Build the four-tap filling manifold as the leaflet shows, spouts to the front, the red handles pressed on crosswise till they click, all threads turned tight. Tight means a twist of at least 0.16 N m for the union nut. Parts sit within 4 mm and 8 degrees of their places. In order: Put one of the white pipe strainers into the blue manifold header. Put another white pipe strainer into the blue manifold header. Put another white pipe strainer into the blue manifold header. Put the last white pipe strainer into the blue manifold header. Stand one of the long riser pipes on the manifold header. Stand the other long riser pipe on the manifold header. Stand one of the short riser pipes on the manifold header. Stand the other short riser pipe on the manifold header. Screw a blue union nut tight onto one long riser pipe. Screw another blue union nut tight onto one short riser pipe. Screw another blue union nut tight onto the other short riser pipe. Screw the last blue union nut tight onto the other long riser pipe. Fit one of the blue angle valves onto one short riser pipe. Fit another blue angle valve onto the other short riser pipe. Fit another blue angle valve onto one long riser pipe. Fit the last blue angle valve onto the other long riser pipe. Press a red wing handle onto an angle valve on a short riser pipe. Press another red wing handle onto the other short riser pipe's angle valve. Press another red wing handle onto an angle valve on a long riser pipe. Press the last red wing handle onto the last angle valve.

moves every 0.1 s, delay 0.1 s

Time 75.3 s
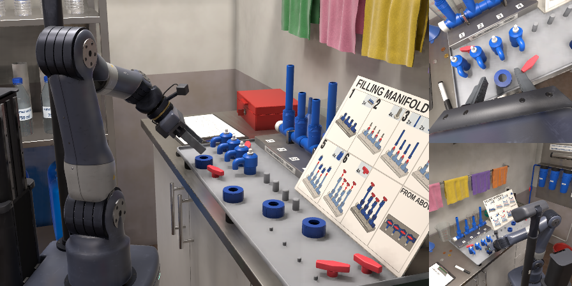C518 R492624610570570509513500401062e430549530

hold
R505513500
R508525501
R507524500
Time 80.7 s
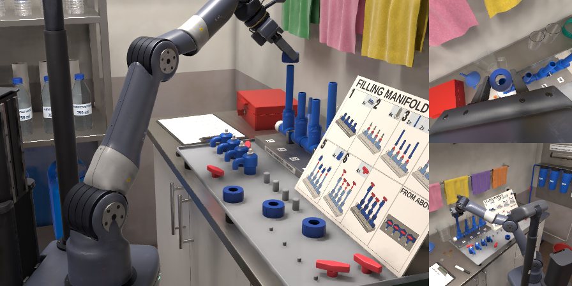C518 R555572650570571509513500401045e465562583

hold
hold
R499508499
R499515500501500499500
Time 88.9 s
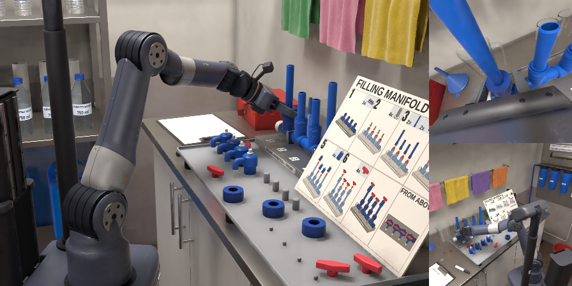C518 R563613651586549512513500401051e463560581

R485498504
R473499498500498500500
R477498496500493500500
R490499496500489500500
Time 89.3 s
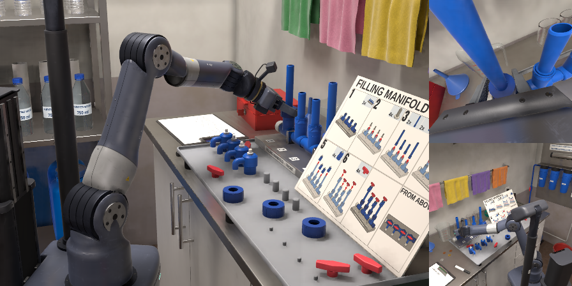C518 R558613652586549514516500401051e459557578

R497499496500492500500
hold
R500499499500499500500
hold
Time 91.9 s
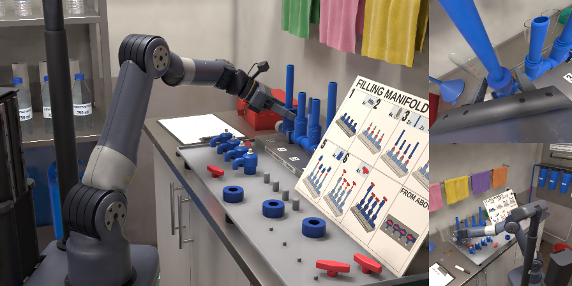C518 R557613650587549498497500400062e460560584

R475485499500498500500
R465483490500498500500
R463489474
R468498461
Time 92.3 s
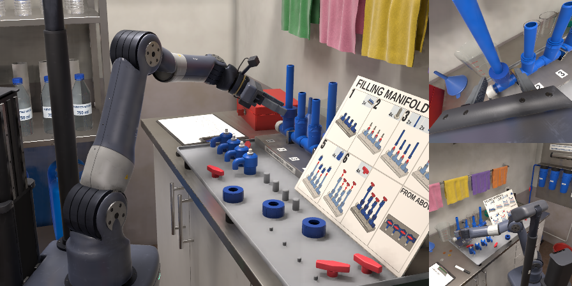C518 R546608647587549500500500400062e452555575

R471502454
R474505451500500500500
R477506449
R479507448
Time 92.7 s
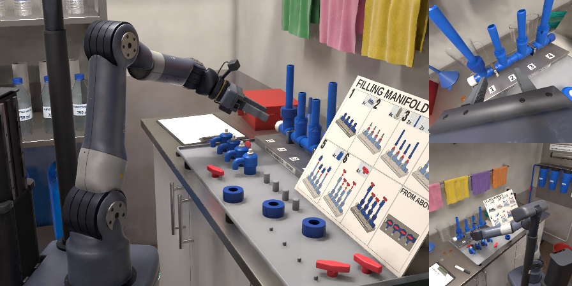C518 R533610628587549500501500400062e442549557

R480507448
R481508448500502502500
R482508446500505504500
R483509445500509506500
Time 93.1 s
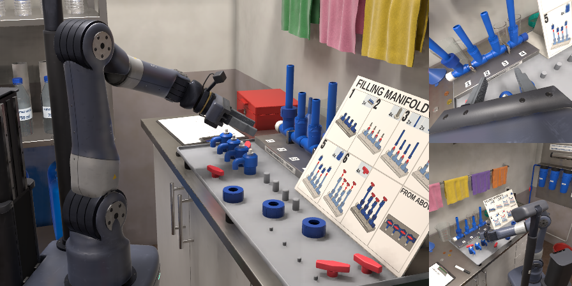C518 R524613606587550499499500400062e431548540

R483509445501512508500
R483510444501514509500
R483510443501514510500
R485511445501514510500
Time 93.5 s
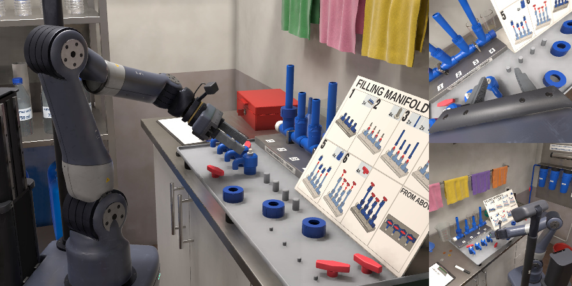C518 R517617582579560486482501402062e420550528

R486511448502513509500
R488512454502511507500
R491512464502509505500
R495509477501506504500
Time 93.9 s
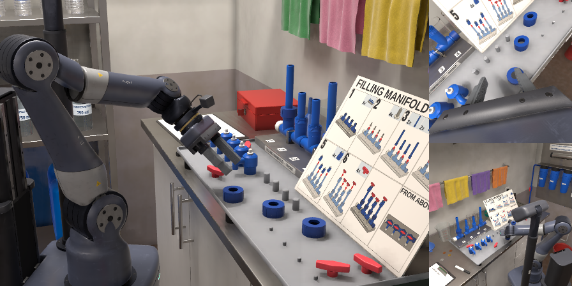C518 R511623561568569475465501406062e409554525

R498504490
hold
hold
hold
hold
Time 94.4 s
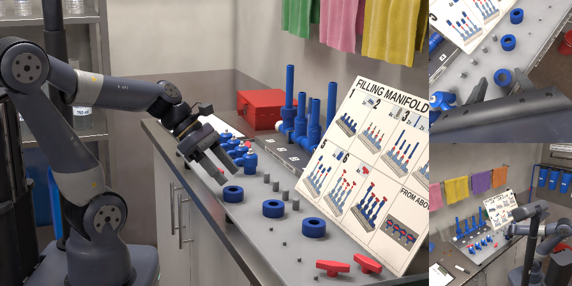C518 R510624557566571473462500408062e408554525

R502500500
hold
R501500500
hold
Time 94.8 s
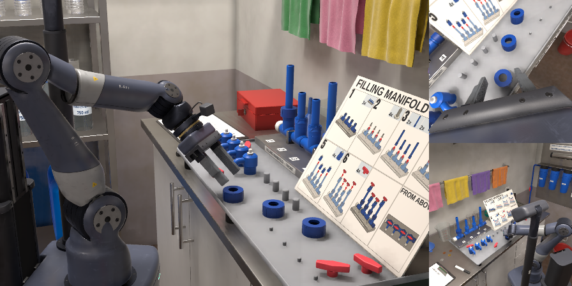C518 R510624557565571473462500408062e408553526

hold
R504512497
R507524496
R506524496
R504516498
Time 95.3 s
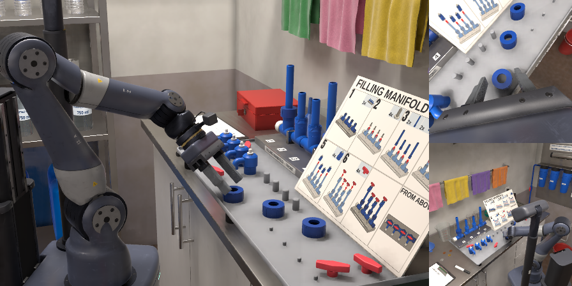C518 R512632556565571473462500408062e411552530

R502508499
hold
hold
R500500499500500500460
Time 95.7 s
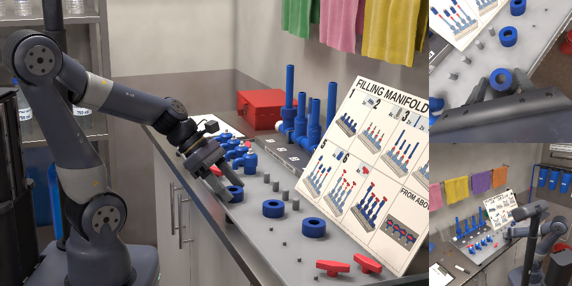C518 R513634556566571473462500408062e413551531

R500500499500500500460
R500500500500500500460
R500500500500500500460
R500500500500500500490
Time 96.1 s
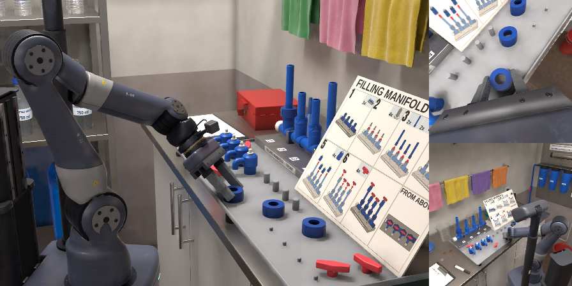C518 R513634556566570473462500408045e413551531

R500500499500500500490
R500498499500500500490
R500491500
R502482502500499500500
R511473515500494500500
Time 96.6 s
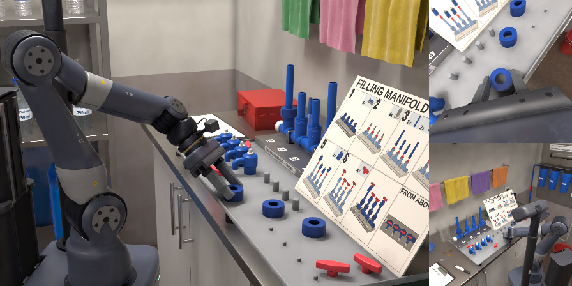C518 R513631556566571473462500407045e411552530

R520469529500489500500
R524468537500486500500
R525468539500484500500
R526469540500483499500
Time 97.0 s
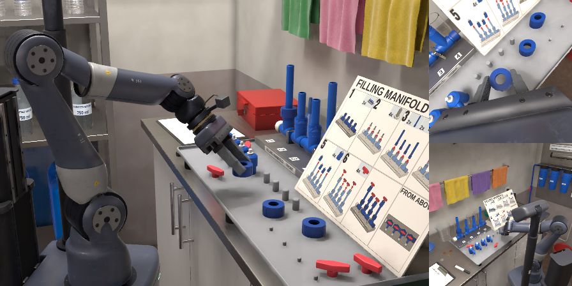C518 R521618568569571484478500402045e416550532

R526469541501482499500
R526469541501482500500
R526468541500483500500
R525469540500484499500
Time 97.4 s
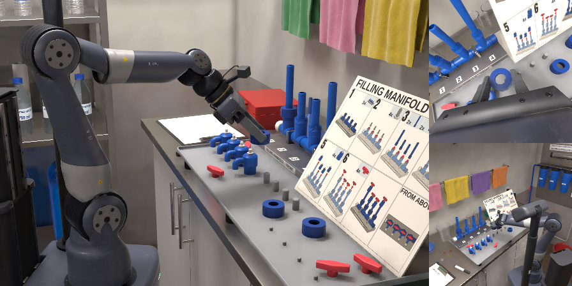C518 R532605586570571502504500400045e424548538

R525469541501485499500
R525470541501490499500
R526473541
R525477541500499500500
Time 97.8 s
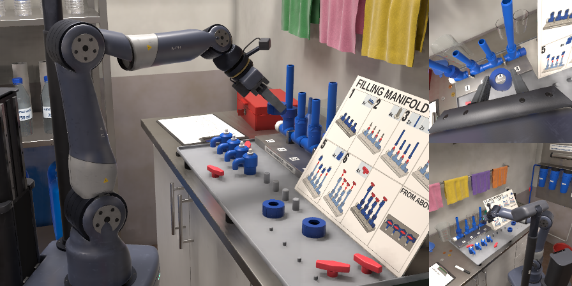C518 R544592604569571515521500402045e437548547

R526480542500499500500
R527487543
R526494540
R520502533
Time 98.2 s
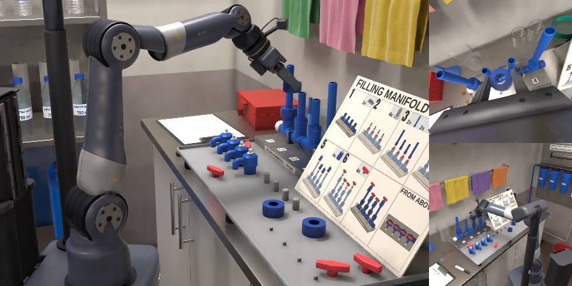C518 R555585623569571515522500402045e453551561

R514507523
R507505512
R502501503
hold
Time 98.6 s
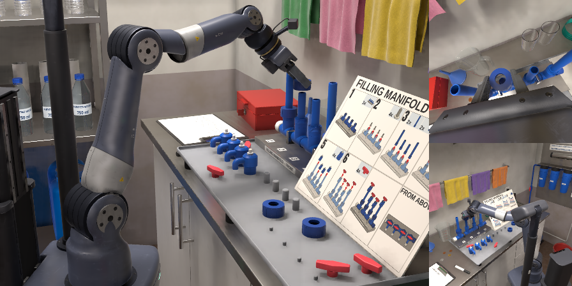C518 R561587631569571515522500402045e458553566

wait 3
R499499498
R498498497
hold
hold
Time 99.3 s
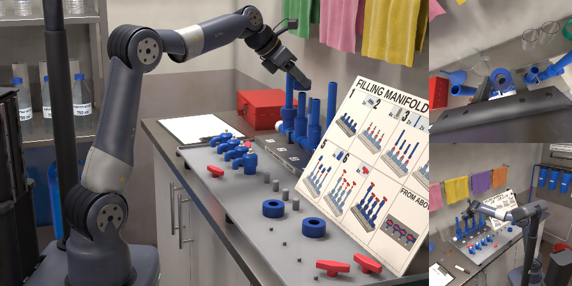C518 R561587631569570515522500402045e457553566

hold
R500508500
R500515500
R500515500
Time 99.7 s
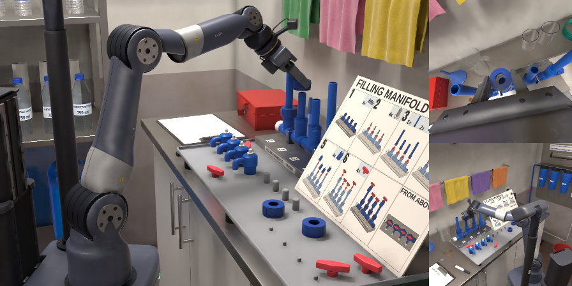C518 R561589631569571515522500402045e457553566

R499512499
R499511498
R499510498
R499505499
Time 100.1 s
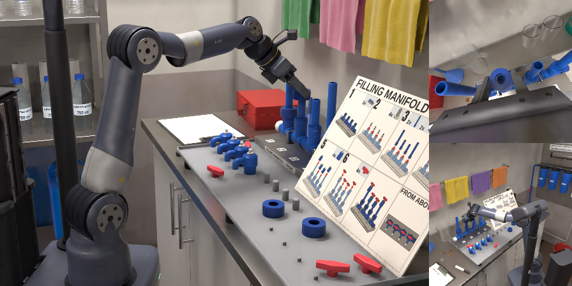C518 R561595631569571515522500402045e457553566

R499502499
hold
hold
R500517499
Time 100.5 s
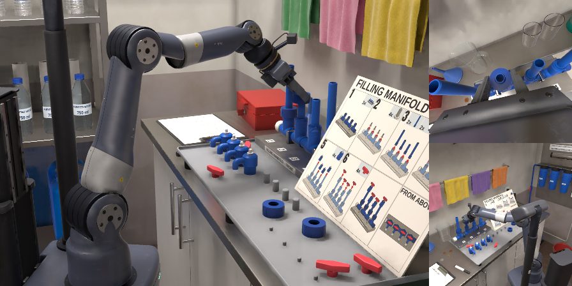C518 R561596631569571515522500402045e457553566

R501533499
R501530499
R499518498
R499510499
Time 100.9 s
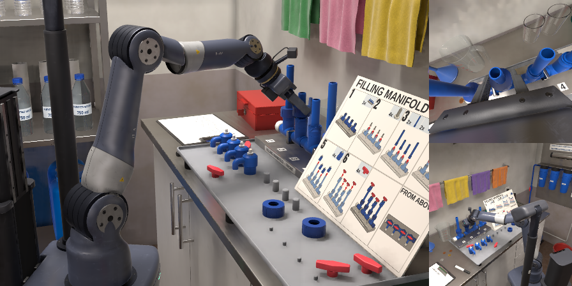C518 R561607631569571515522500402045e458553566

R499507499
R500504499
hold
hold
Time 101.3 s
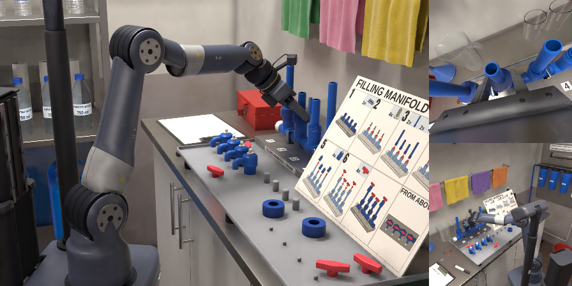C518 R561609632569570516522500402045e459553567

R498504498502501493510
R496507497503501486505
R494508497504500483500
R498507498504500484500
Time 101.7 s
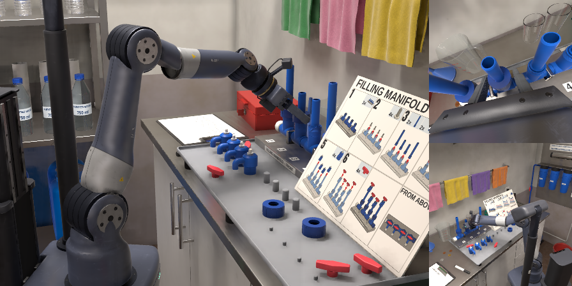C518 R560611631578560517521499402050e455552565

R518504501503499490500
R537502505
R529500508
R506500508
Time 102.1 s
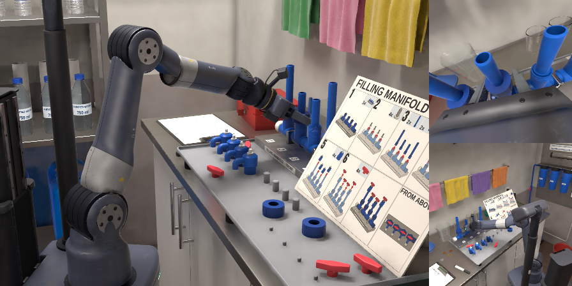C518 R569613633585550519522500403050e461555569

R477498501
R460498492
R469498489
R493498489
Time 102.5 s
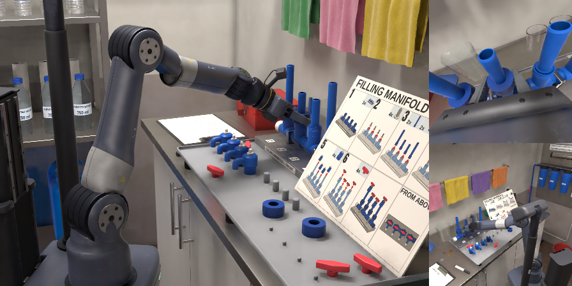C518 R560613632585549519522500402050e454552565

R522499496
R539500505
R530500509
R507499508
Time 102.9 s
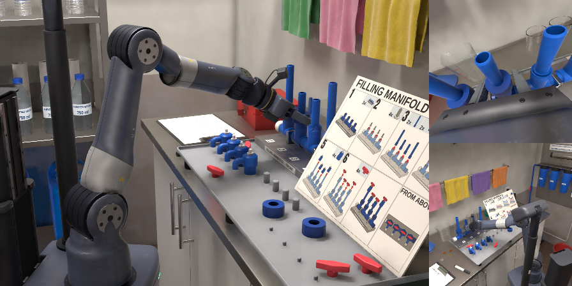C518 R569613633585550520522500403050e461555569

R478498501
R460499492
R468498489
R493498489
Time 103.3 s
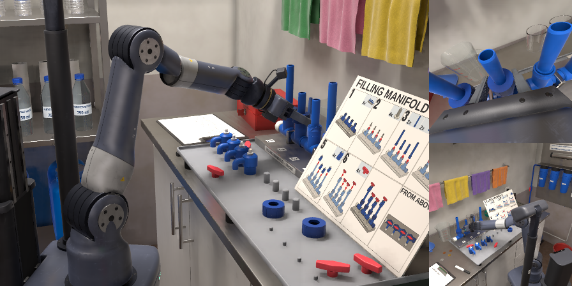C518 R560613632585549519522500402050e454552565

R522500496
R539500505
R530500509
R507500509
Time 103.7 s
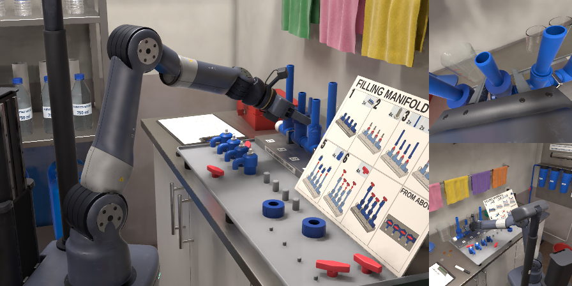C518 R569613633585550519522500403050e461555569

R477499501
R460499492
R469498489
R492498489
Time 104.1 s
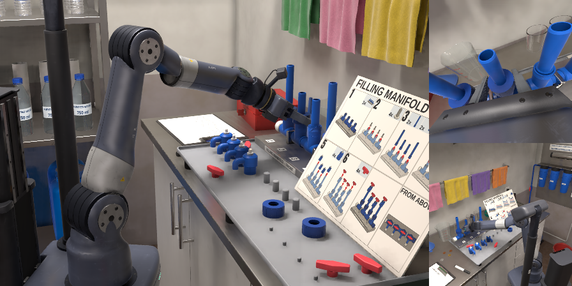C518 R560613632585549519522500402050e454552565

R522500496
R539500505
R530500509
R507500509
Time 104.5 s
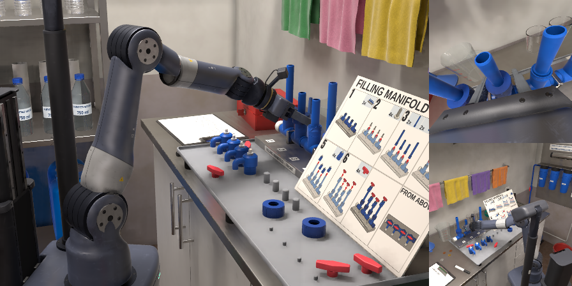C518 R569613633585550519522500403050e461555569

R477498502
R460498492
R469498489
R492499489
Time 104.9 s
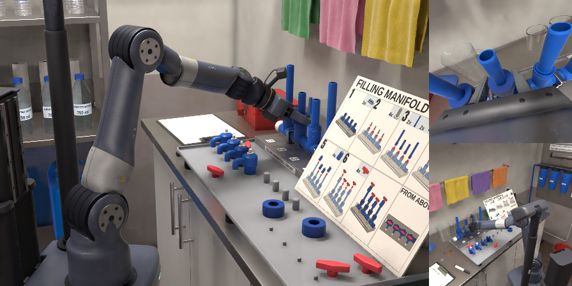C518 R560613632585549519522500402050e454552565

R522500496
R539500505
R531500509
R506499508
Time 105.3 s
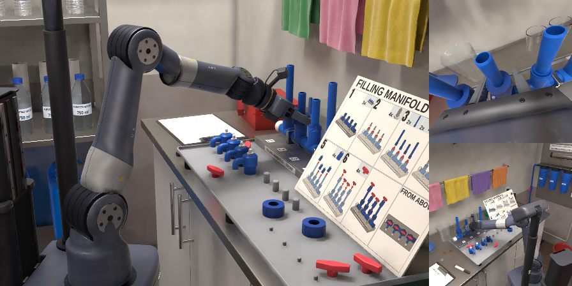C518 R569613633585550519522500403051e461555569

R477498501
R460499492
R469498489
R492499489
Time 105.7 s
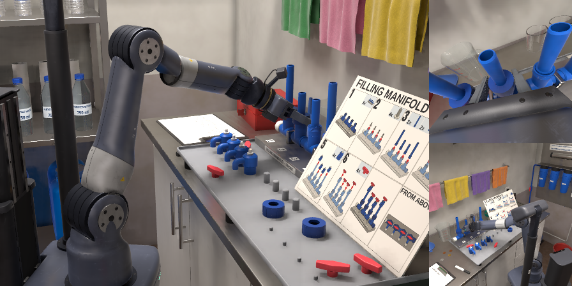C518 R560613632585549519522500402050e454552565

R522500496
R539500506
R531500509
R506499508
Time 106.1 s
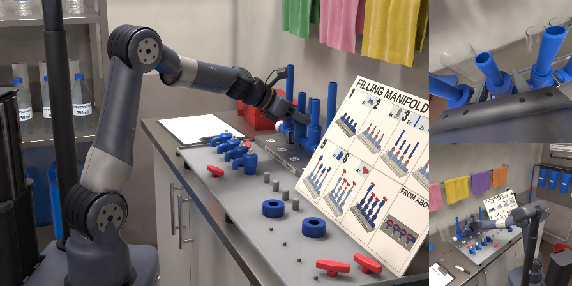C518 R569613633585550519522500403050e461555569

R477498501
R460499492
R469498489
R493498489
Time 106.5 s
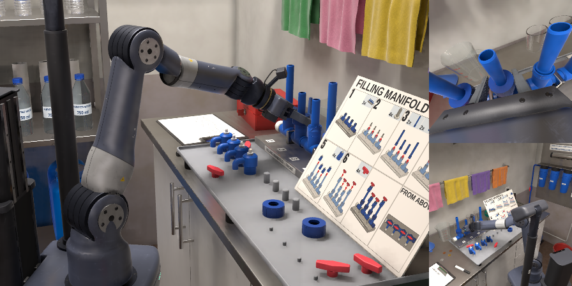C518 R560613632585549519522500402050e454552565

R522500496
R539501505
R531501509
R510500509
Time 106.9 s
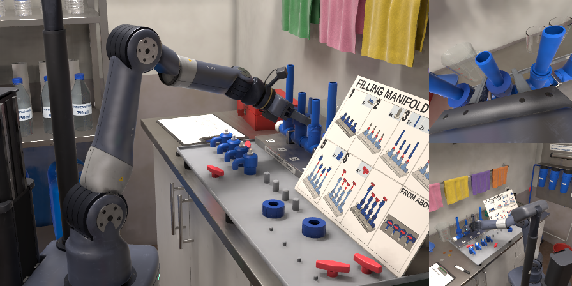C518 R569613633584550520523500403050e461555569

R486498503
R473498496
R477498494500494500500
R489499495500488500500
